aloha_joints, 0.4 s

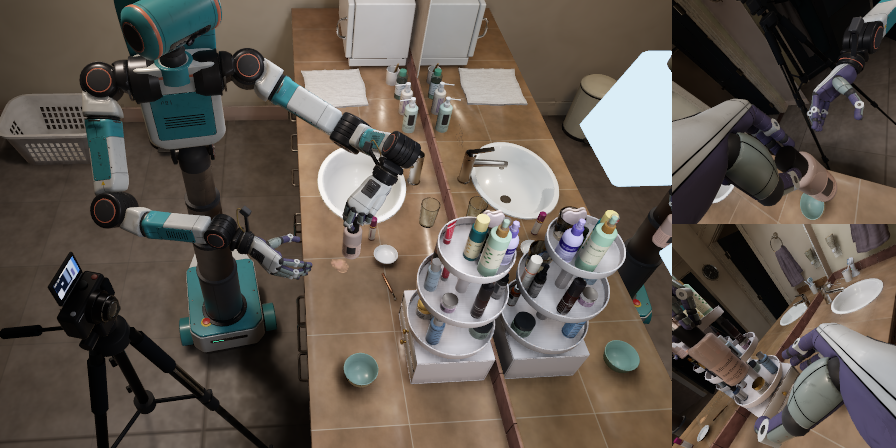R joints 44 8 -65 87 -144 25 -91, 499 259 406, -16 94 -31, 99 16 -5, 78, tips 15 1 122, 21 94 122, 4 94 123, -12 95 120, -28 94 102. L joints 46 51 -5 80 87 -101 -42, 512 394 523, -1 -12 -99, -59 81 -9, 24, tips 15 -28 121, 24 -67 123, 5 -67 123, -8 -29 65, -17 -31 56. Torso joints 653. Camera 1401 96 1602, -63 18 -76, 23 97 4
[0.799, 0.898, -0.095, 1.403, 1.514, -1.761, -0.732, 0.25, 0.015, -0.028, 0.121, 0.024, -0.067, 0.123, 0.005, -0.067, 0.123, -0.008, -0.029, 0.065, -0.017, -0.031, 0.056, 0.775, 0.145, -1.143, 1.513, -2.511, 0.437, -1.595, 0.84, 0.015, 0.001, 0.122, 0.021, 0.094, 0.122, 0.004, 0.094, 0.123, -0.012, 0.095, 0.120, -0.028, 0.094, 0.102, 0.653]

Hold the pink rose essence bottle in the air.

[0.813, 0.907, -0.261, 1.385, 1.664, -1.784, -0.948, 0.10, 0.016, -0.047, 0.114, 0.022, -0.056, 0.120, 0.005, -0.057, 0.119, -0.008, -0.029, 0.064, -0.016, -0.031, 0.057, 0.773, 0.146, -1.141, 1.517, -2.514, 0.440, -1.594, 0.84, 0.015, 0.001, 0.122, 0.021, 0.094, 0.122, 0.004, 0.095, 0.123, -0.012, 0.095, 0.120, -0.028, 0.095, 0.102, 0.653]
